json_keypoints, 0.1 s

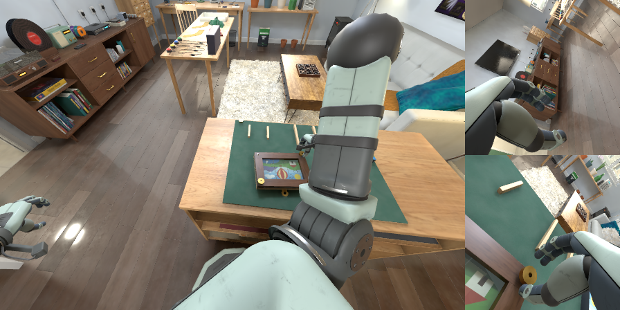R 302 -537 76, 0 -1 -100, 76 -65 0, 39, tips 12 14 105, 20 65 105, 6 65 105, -8 34 55. L 524 329 155, 41 10 -91, -89 27 -37, 39, tips 12 -13 105, 20 -65 105, 5 -65 105, -8 -34 55. Base. Head -34 52. Camera 116 -41 601, 51 -34 -79, -56 -83 0
{"right": {"points": [301.5, -536.3, 195.8, 279.1, -517.9, 75.7, 324.0, -556.2, 76.0], "thumb": [12.1, 13.7, 104.7], "index": [20.4, 65.4, 105.4], "middle": [5.8, 65.3, 105.4], "ring": [-8.4, 33.6, 55.0]}, "left": {"points": [475.4, 316.4, 264.2, 498.0, 336.5, 144.3, 550.8, 320.7, 166.3], "thumb": [12.0, -12.9, 104.6], "index": [20.3, -64.8, 105.1], "middle": [5.1, -64.9, 105.5], "ring": [-8.2, -34.1, 55.5]}, "base": [0.0, 0.0, 0.000], "head": [-0.588, 0.911]}

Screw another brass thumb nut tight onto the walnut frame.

{"right": {"points": [300.4, -537.0, 196.3, 272.0, -530.5, 76.2, 329.4, -544.8, 76.5], "thumb": [12.2, 13.8, 104.7], "index": [20.3, 65.9, 105.1], "middle": [5.7, 65.4, 105.4], "ring": [-8.6, 33.7, 55.2]}, "left": {"points": [474.5, 315.9, 264.8, 497.1, 336.1, 144.8, 550.4, 320.1, 167.2], "thumb": [12.1, -13.1, 104.6], "index": [20.3, -64.4, 105.1], "middle": [5.0, -65.1, 105.0], "ring": [-8.2, -34.2, 55.6]}, "base": [0.2, 0.1, 0.000]}
